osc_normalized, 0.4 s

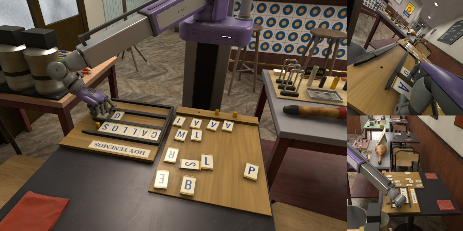R 578 -300 24, -1 18 -98, -7 98 18, 19, tips 16 20 105, 17 75 105, 7 33 76, -8 29 70, -17 31 61. Base. Camera 1223 161 545, -80 -21 -57, -28 96 3

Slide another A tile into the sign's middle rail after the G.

[-0.025, 0.324, 0.003, 0.013, -0.001, -0.002, 0.59, 0.000, 0.000, 0.000, 0.000, 0.000, 0.000, 0.000, 0.000, 0.000, 0.000, 0.000, 0.000, 0.000, 0.000, 0.000, 0.000, 0.000, 0.000]
